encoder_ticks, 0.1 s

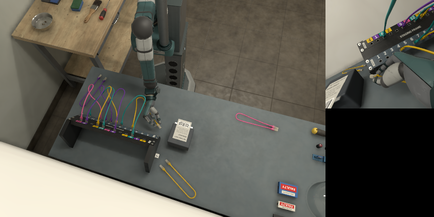R joints -101 57 115 -63 76, -95 597 894, -71 58 -39, 64 77 -1, 1, tips 16 36 124, 16 59 125, 6 45 64. Torso joints 672. Base. Camera -263 967 2090, 12 -36 -93, -98 -19 -5
897,2693,3356,1332,2914,1,16,36,124,16,59,125,6,45,64,672,0,0,2048

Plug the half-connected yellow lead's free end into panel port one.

891,2608,3375,1416,2902,0,16,43,122,17,52,123,6,45,64,672,0,0,2048
